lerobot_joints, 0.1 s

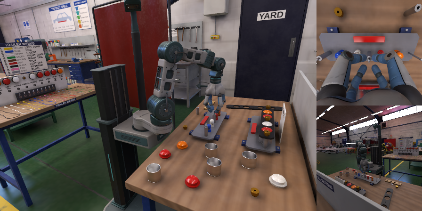R joints 23 -77 7 108 0 66 9, 414 212 110, 0 0 -100, 71 71 0, 27, tips 0 -23 157, 23 0 157, 0 23 158, -23 0 157. Torso joints 540. Base. Camera 642 -802 524, -48 80 -35, 87 49 -7
{"j1.pos": 23.1, "j2.pos": -77.2, "j3.pos": 6.9, "j4.pos": 107.7, "j5.pos": 0.2, "j6.pos": 65.5, "j7.pos": 9.0, "grip.pos": 17, "thumb_x.pos": 0.0, "thumb_y.pos": -22.9, "thumb_z.pos": 157.0, "index_x.pos": 23.0, "index_y.pos": 0.0, "index_z.pos": 157.3, "middle_x.pos": 0.0, "middle_y.pos": 23.1, "middle_z.pos": 157.5, "ring_x.pos": -22.9, "ring_y.pos": 0.0, "ring_z.pos": 157.4, "t1.pos": 539.9, "forward.pos": 0.0, "left.pos": 0.0, "turn_left.pos": 0.0}

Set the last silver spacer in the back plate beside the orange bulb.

{"j1.pos": 22.1, "j2.pos": -76.9, "j3.pos": 5.4, "j4.pos": 106.0, "j5.pos": 0.2, "j6.pos": 68.6, "j7.pos": 9.7, "grip.pos": 19, "thumb_x.pos": 0.0, "thumb_y.pos": -23.9, "thumb_z.pos": 157.1, "index_x.pos": 24.1, "index_y.pos": 0.0, "index_z.pos": 157.4, "middle_x.pos": 0.0, "middle_y.pos": 24.0, "middle_z.pos": 157.4, "ring_x.pos": -24.0, "ring_y.pos": 0.0, "ring_z.pos": 157.3, "t1.pos": 540.0, "forward.pos": 0.0, "left.pos": 0.0, "turn_left.pos": 0.0}
